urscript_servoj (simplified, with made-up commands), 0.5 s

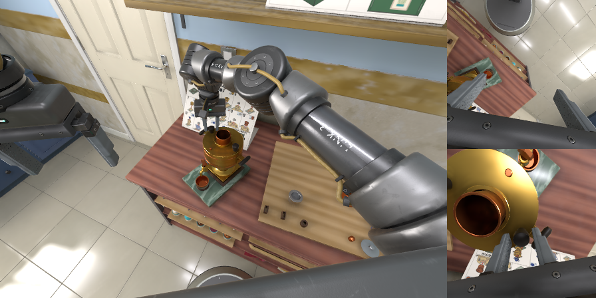R joints 97 -16 -131 34 -70 39 148, 654 -32 1041, 0 0 -100, 8 100 0, 35. L joints 143 36 -95 138 -73 48 -163, 325 208 1302, 0 0 -100, 0 100 0, 110. Torso joints 841. Camera 127 -10 1533, 64 -9 -77, -13 -99 0
right: servoj([1.7005, -0.2732, -2.2786, 0.5876, -1.2235, 0.6813, 2.5865])
right: rq_move(175)
left: servoj([2.5008, 0.6291, -1.6615, 2.4005, -1.2688, 0.8394, -2.8408])
left: rq_move(0)
set_torso([0.841])

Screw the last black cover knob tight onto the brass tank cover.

right: servoj([1.7446, -0.2497, -2.3508, 0.7137, -1.0945, 0.7212, 2.2257])
left: servoj([2.5005, 0.6291, -1.6612, 2.4025, -1.2681, 0.8386, -2.8391])
